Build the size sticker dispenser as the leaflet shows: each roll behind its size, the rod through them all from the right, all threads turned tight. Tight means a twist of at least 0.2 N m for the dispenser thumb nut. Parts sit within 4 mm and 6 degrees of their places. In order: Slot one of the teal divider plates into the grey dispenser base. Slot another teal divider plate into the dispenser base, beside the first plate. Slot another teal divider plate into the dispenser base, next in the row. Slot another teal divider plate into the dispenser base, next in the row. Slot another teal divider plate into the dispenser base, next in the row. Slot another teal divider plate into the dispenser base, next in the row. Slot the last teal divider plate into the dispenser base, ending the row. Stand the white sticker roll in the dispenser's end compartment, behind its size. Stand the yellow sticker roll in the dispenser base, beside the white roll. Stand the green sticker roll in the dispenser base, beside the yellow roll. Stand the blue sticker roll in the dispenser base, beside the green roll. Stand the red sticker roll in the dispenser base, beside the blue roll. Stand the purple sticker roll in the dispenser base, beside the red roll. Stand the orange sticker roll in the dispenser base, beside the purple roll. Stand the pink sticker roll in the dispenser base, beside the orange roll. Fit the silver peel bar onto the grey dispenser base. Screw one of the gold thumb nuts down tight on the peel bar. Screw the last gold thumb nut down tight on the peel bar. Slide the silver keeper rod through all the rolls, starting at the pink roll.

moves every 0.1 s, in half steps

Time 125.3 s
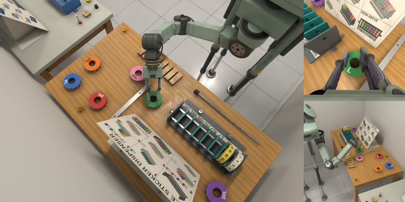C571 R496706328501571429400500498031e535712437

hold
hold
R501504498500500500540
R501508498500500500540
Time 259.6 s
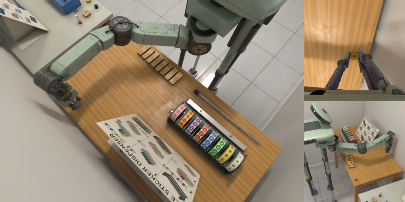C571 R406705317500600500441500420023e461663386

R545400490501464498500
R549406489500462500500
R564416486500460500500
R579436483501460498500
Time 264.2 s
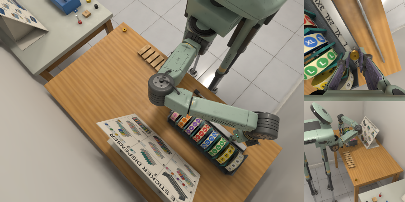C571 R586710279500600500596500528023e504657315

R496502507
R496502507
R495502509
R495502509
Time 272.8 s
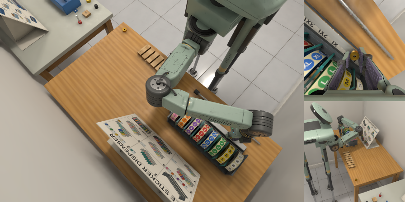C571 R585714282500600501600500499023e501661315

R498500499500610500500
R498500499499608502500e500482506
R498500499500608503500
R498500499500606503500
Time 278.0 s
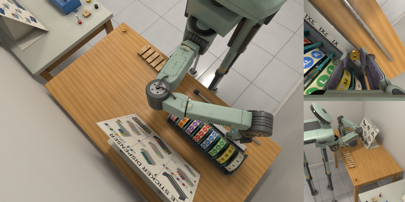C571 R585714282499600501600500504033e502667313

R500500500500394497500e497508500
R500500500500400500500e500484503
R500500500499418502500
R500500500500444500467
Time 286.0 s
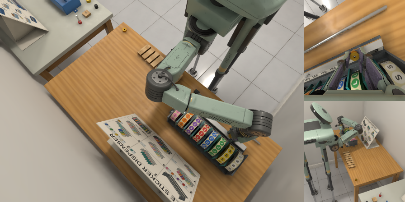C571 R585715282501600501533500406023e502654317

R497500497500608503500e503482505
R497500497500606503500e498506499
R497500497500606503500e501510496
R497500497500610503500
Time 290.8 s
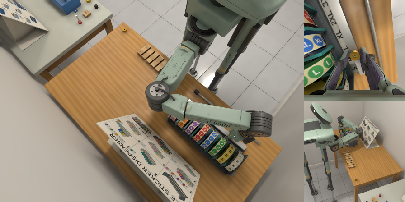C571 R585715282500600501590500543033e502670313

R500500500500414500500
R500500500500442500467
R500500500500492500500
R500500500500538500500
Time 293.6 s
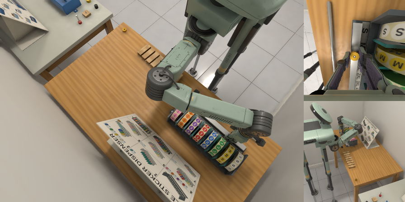C571 R586715282501600500429501430023e502652318

R497502497502574501500e498514496
R497502497502548501500
R496502499502538501500
R496502499500538500500
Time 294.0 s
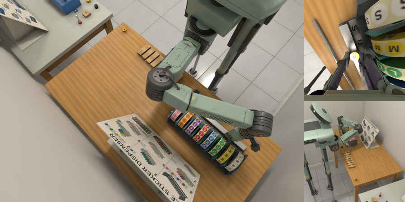C571 R586715282500600501408500461023e502652317

R496502499500536500500
R496502499500536500500e500494503
R496502499500536500500e498514496
R496502499502536501500e496524492
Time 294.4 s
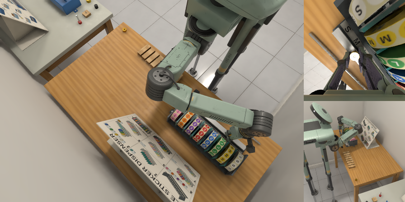C571 R586715282500600500401500484023e502652317

R496502499502536501500
R496502499500536500500
R496502499500534500500
R497502500500540500500
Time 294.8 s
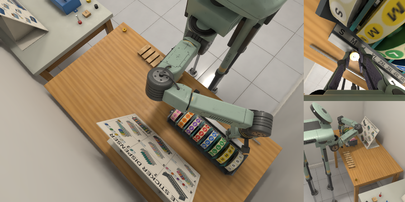C571 R586715282500600500401500511023e502652317

R497502500500566503500e498506499
R500500500500492500500e500500500
Re502494501
hold
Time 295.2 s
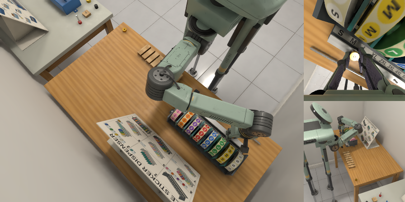C571 R585715282500600500401500516023e502651318

hold
hold
R500500500500512500500
R500500500500526500500
R500500500500532500500e497510497
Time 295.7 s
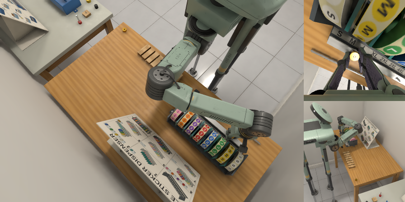C571 R585715282500600500403500525023e502650318

R500500500500532500500e496526492
R500500500500534500500
R500500500500534500500
R500500500500534500500
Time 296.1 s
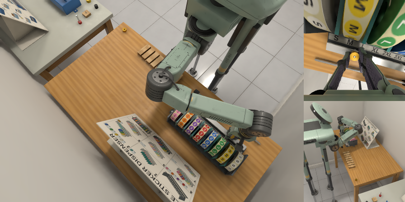C571 R585715282500600500412500547023e502652317

R500500500501532498500
R502500501501534498500
R502500501500534500500
R502500501500534500500e503498500
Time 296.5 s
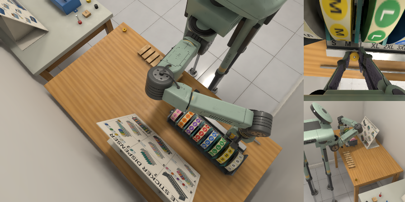C571 R585715282500600500423500564023e502650318

R502500501501534498500e498514496
R503500500501534498500e496524492
R503500500500536500500
R503500500500536500500
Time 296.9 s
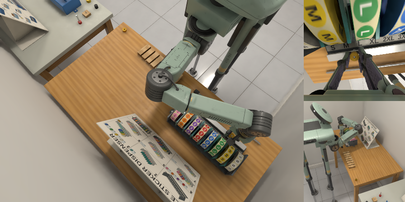C571 R585715282500600500443500582023e502653317

R503500500501534498500
R503500500501522498500
hold
R503500500500506500500
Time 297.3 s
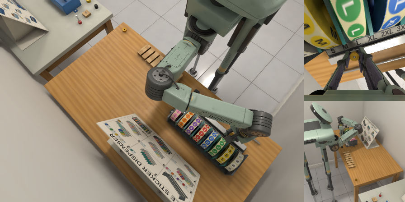C571 R585715282500600500455500589023e502652318

hold
hold
R500500500500500500500
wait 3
R500500500500500500513
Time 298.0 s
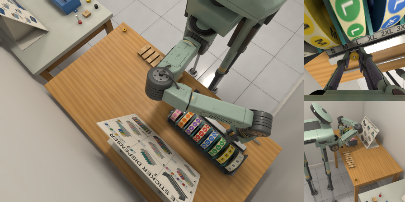C571 R585715282500600500456500590023e502651318

hold
hold
hold
hold
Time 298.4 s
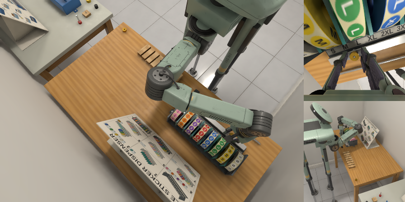C571 R585715282500600500456500590036e502651318

hold
R503488500500502500500
R500470500
R492446504e492498506
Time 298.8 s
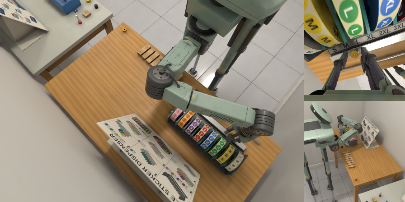C571 R585710282500600500456500590036e502650318

R478430510500496500500e481508510
R455428522501492498500e464500527
R435440531502488501500e450490544
R419458537502488501500e437496557
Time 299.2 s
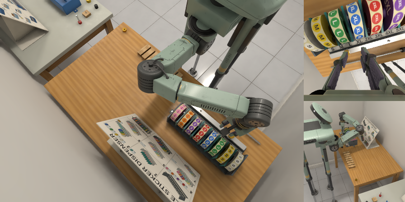C571 R576697286501600500452500588036e494650324

R413474542500488500500e432500568
R409484543500488500500e430498580
R406484546502490501500
R406482546502490501500
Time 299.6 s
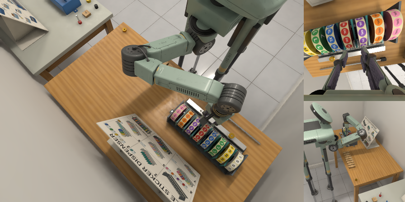C571 R554691297501600500444501583036e479650341

R407484545502488501500
R407484545502488501500e454512586
R407484545502488501500e460498600
R416484541502490501500e472488599
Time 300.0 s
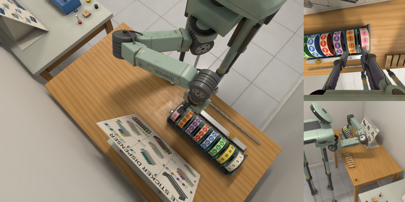C571 R533688306501600499437501577036e468652361

R424486538502492501500e482484592
R446490527502492501500e492480572
R465494517e498488543
R484498507e499496517
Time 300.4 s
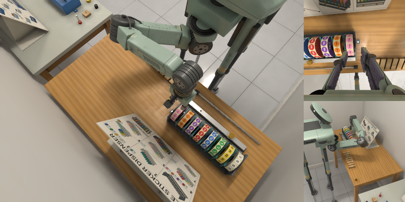C571 R523686311501600500433501575036e466649377

Re500500503
R500500500
hold
B499500500
B493504500
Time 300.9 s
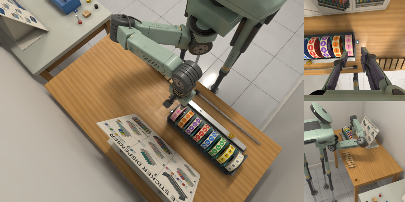C571 R523686312500600500434500575036e466650378

B481512500
B468520500
B458525500
B454528500
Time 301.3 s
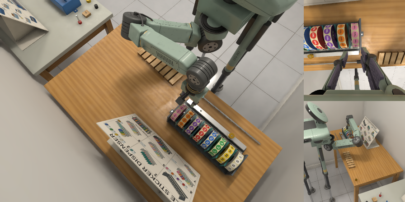C571 R537686315500600500434500575036e480650381

B454528500
B459525500
B468519500
B481511500
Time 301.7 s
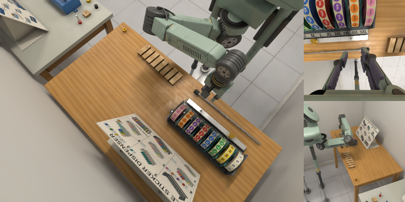C571 R556686320500600500434500575036e501649387

hold
hold
hold
hold
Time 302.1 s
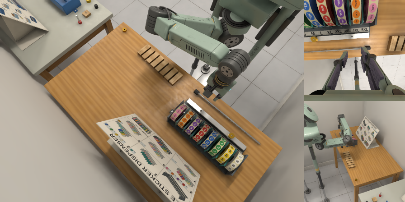C571 R559686321500600500434500575036e502649387

hold
hold
R489502509500498500506
R475504521500496500500
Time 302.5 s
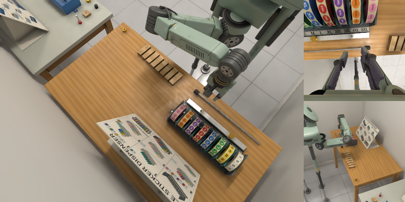C571 R558686322500600500433500574037e502650388

R454508537500494500500e496500570
R436512551500492500500e497504597
R424512562500490500500e503508612
R420514564500490500500e515502619
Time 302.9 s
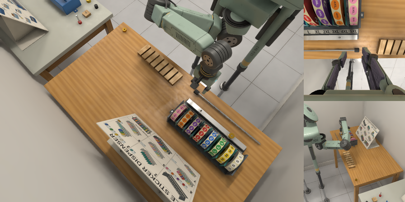C571 R545688332500600500429500570042e501652408

R419516565500490500500e524502617
R419514565502488501500e531502609
R419514565502488501500e539498600
R418514567502490501500e539504593
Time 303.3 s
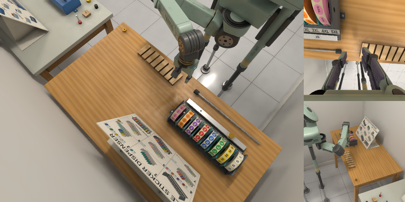C571 R527692347501600500423500564042e508653433

R419514568500490500500e541506584
R420514571500488500500e544508579
R423514573502488501500e549502572
R424516575500488503500e550502565
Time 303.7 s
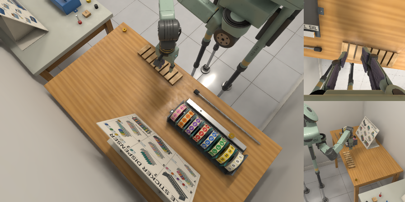C571 R509695363501600500418501557042e517655450

R430514574500488503500e549498557
R429514579502488501500e548496551
R431514583502488501500e541510545
R432516584502490501500e540506539
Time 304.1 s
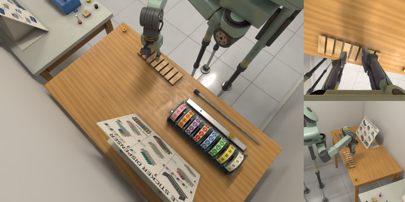C571 R495698378501600500413501550042e527656462

R436516582502490501500e540496533
R439514585502488501500e534508531
R441514589500488503500e527522528
R442516587500488500500e522522524
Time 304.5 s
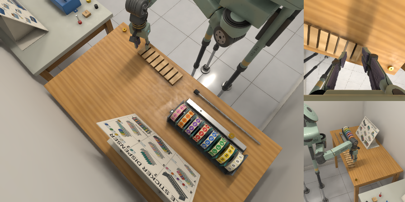C571 R481701397501600500409501543042e535658469

R445514587500488500500e527490515
R445514590502490501500e525488513
R446514593502490501500
R448516590500488503500
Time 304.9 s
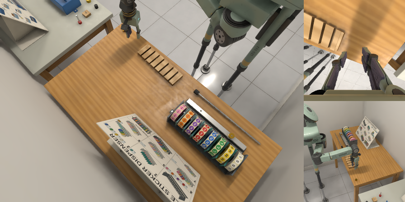C571 R467705419501600500406501534042e539659472

R448516590500488503500
R447514588502490501500
R454514576502490501500
R465514557502492501500
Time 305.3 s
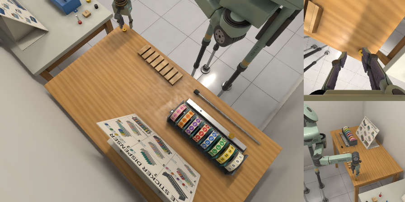C571 R456708438501600499403501526042e538663473

R479518532502496501500
R490520512
R496514502
hold
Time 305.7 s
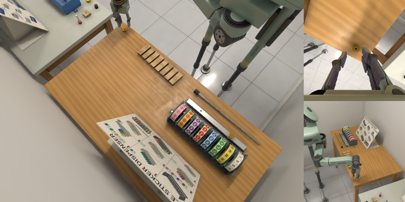C571 R453712443500600500403500524042e538665473

hold
hold
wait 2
R498500499
hold
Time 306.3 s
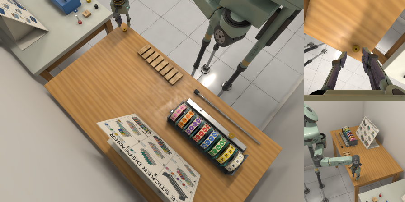C571 R453712443500600500403500524042e537665473

hold
hold
R497508497
R495518496
R495532496
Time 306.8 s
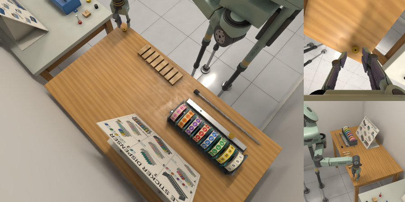C571 R453713443500600500403500524042e537665472

R495542496
R497538497
R498524499
R500512500
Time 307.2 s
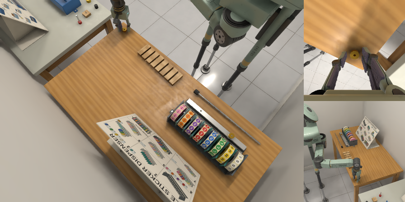C571 R452721442500600500403500524042e536669473

hold
hold
R500500500500500500460
R500500500500500500460
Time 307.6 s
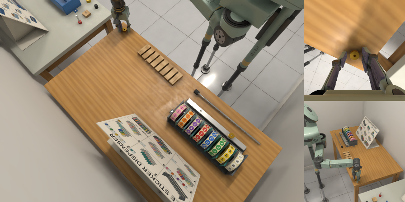C571 R452722442500600500403500524041e536669473

R500500500500500500460
R501500498500500500461
hold
hold
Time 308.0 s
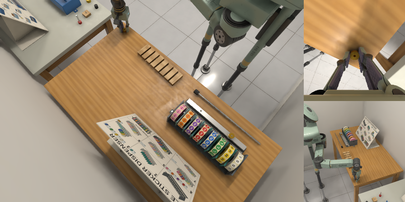C571 R452722442500600500403500524024e536669473

hold
hold
hold
hold
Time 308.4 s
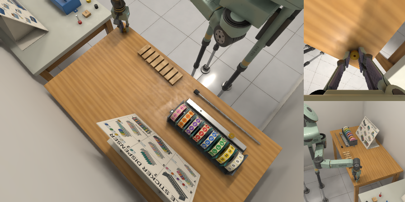C571 R452722442500600500403500524023e536669473

hold
hold
R500484500
R501472498500498500500
R508470491500492500500
